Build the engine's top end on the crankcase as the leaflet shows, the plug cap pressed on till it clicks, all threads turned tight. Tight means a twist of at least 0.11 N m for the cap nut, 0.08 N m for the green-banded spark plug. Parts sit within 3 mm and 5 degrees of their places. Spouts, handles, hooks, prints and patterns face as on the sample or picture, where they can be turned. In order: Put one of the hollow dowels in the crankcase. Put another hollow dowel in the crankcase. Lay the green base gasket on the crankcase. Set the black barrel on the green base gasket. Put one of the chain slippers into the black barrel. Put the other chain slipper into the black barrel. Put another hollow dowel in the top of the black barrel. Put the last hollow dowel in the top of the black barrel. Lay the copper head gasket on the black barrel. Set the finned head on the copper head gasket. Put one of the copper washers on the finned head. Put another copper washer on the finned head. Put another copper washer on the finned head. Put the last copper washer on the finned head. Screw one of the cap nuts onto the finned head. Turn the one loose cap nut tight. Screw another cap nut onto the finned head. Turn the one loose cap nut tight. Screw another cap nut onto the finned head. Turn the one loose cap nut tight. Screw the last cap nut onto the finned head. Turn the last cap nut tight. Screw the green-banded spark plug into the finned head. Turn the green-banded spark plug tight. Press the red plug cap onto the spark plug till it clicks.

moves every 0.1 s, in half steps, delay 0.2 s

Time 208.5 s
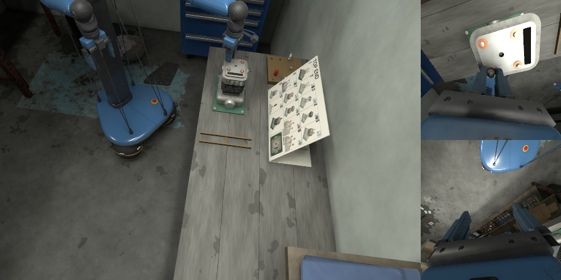C558 R400709478508599494561500579094e335661534 L541705488500600500451500413022e483652544

L500498500500386500500
L500498500500386500500
L500498500500386500500
L500498500500384500500
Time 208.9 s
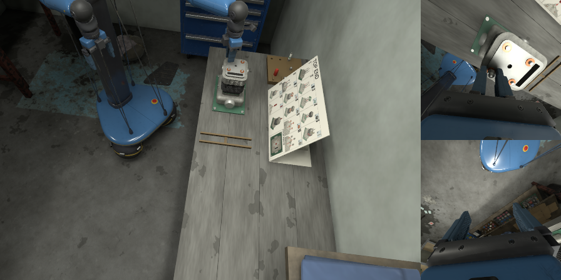C558 R400709478508599494561500579094e335661534 L541704488500600500534500406022e483652544

L500498500500384500500
L499500502500386500500
L499500502500386500500
L500500500500386500500
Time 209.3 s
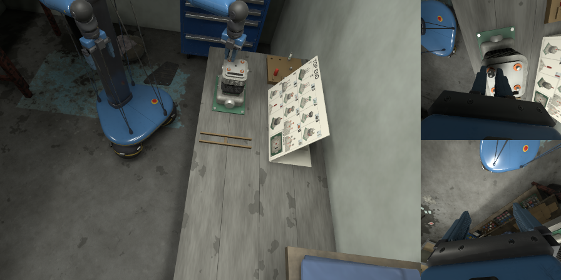C558 R400709478508599494561500579094e335661534 L541704488500600500594500466022e484652543

L500498500500386500500
L500498500500386500500
L500500500498386499500
L500500500498386499500
